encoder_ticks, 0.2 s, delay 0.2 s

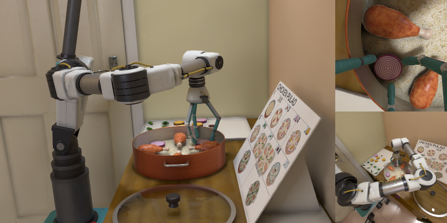R joints 110 47 -92 100 -86 90 66, 572 -156 58, 2 2 -100, -98 22 -2, 59, tips 0 -38 199, 26 16 199, -34 20 199. Torso joints 174. Base. Camera 564 -1601 549, -7 96 -25, 100 6 -7
3300,2586,1003,3191,1068,3073,2794,59,0,-38,199,26,16,199,-34,20,199,174,0,0,2048

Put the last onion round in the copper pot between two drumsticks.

3365,2530,1021,3157,1127,3126,2852,67,0,-40,199,34,20,199,-34,20,199,174,0,0,2048
